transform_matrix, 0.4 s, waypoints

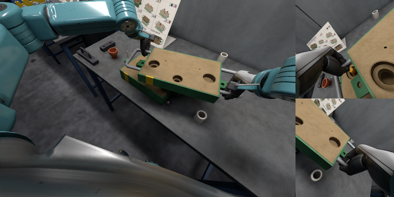R 440 -177 183, 0 1 -100, 100 -6 0, 0, tips 16 42 123, 24 53 126, 3 48 123. L 582 180 180, 0 0 -100, -100 6 0, 0, tips 15 -44 123, 21 -53 125, 5 -48 124. Base. Camera 129 22 526, 52 17 -84, 30 -95 0
right matrix: 0.064 0.998 0.002 0.440 0.998 -0.064 0.006 -0.177 0.006 0.001 -1.000 0.183; gripper: 0.000; thumb: 0.016 0.042 0.123; index: 0.024 0.053 0.126; middle: 0.003 0.048 0.123
left matrix: -0.063 -0.998 0.000 0.582 -0.998 0.063 0.004 0.180 -0.004 0.001 -1.000 0.180; gripper: 0.000; thumb: 0.015 -0.044 0.123; index: 0.021 -0.053 0.125; middle: 0.005 -0.048 0.124
base: 0.000 0.000 0.000

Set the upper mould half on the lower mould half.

right matrix: 0.061 0.998 0.002 0.437 0.998 -0.061 0.002 -0.180 0.003 0.001 -1.000 0.189; thumb: 0.020 0.073 0.107; index: 0.019 0.034 0.118; middle: 0.005 0.039 0.117
left matrix: -0.057 -0.998 0.006 0.581 -0.998 0.057 0.001 0.179 -0.001 -0.005 -1.000 0.188; thumb: 0.019 -0.072 0.108; index: 0.020 -0.039 0.118; middle: 0.005 -0.036 0.116
base: 0.042 0.078 -0.065
